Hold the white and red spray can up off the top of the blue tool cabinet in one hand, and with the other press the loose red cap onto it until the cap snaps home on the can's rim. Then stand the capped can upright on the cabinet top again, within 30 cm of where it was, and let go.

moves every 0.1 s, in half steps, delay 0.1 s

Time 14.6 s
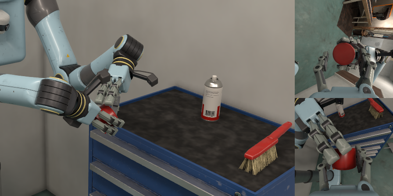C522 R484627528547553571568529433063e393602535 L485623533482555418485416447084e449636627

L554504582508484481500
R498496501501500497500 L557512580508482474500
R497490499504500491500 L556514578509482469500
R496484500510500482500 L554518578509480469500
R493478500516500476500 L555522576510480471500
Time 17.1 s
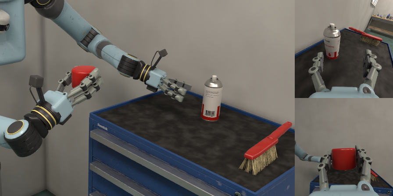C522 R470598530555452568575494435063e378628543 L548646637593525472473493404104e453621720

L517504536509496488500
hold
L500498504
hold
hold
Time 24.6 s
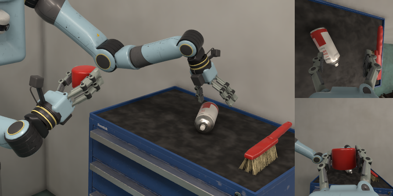C522 R470598530555452568575494435063e378628543 L567643609542590515573477436104e479616641

L476508514495480531500
L474508515497482530500
L474506515498484527500
L478504513497486523500
L484502508498486515500
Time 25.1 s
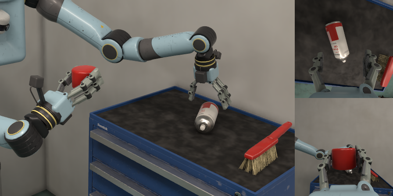C522 R470598530555452568575494435063e378628543 L561646612516597516585495448104e483608639

L491500505496470505500
L497498502494450494500
L498498501491426489500
L498500501489408486500
L500500500488400484500
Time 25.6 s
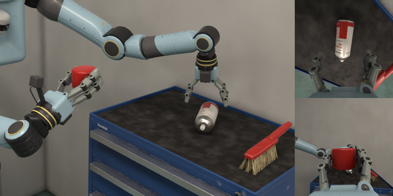C522 R470598530555452568575494435063e378628543 L560646613511598516599489497104e484606639

L500498500489400481500
L498498501489400481500
L498500501487398482500
L498500501487398482500
L500498500488398484500
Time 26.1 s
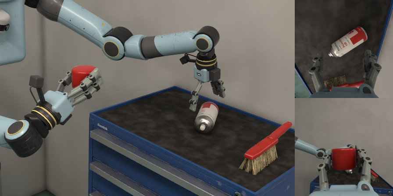C522 R470598530555452568575494435063e378628543 L560646613512598517560479577104e484606639

L500498500488400484500
L500498500487400482500
L498500501487400482500
L498500501487398482500
L498498501488398484500
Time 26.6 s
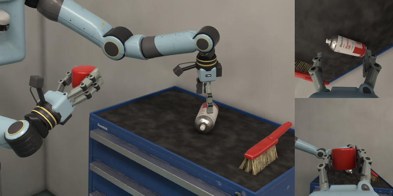C522 R470598530555452568575494435063e378628543 L560646613512598517465488593104e484606639

L498498501488400484500
L500498500487400482500
L500500500487402482500
L500498500489414486500
L498498501493434488500
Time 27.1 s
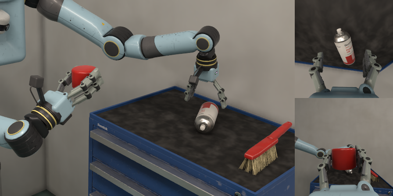C522 R470598530555452568575494435063e378628543 L560646613512598516409504542104e484606639

L498498501496462493500
hold
hold
hold
L502516503500500500500
L505536509500498500500
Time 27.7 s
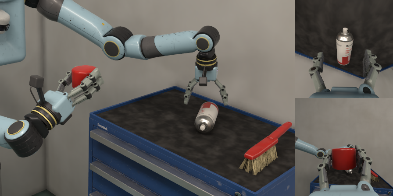C522 R470598530555452568575494435063e378628543 L560646613512598516404507526104e484606639

L507558515500496500500
L508566516500496500484
L507562515
L507550512500498500500
L505538509
